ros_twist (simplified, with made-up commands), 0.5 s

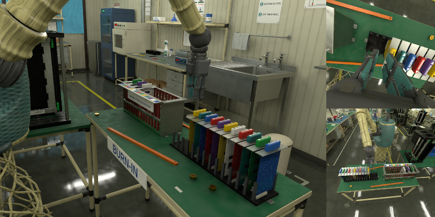R 730 -419 262, 1 0 -100, -18 -98 0, 21. Base. Camera -85 -1080 538, 65 69 -32, 73 -68 4

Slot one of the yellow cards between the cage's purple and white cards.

twist: {linear: {x: -0.015, y: -0.065, z: -0.040}, angular: {x: 0.00, y: 0.00, z: 0.00}}
gripper: {position: 0.022}
cmd_vel: {linear: {x: 0.000, y: 0.000}, angular: {z: 0.000}}
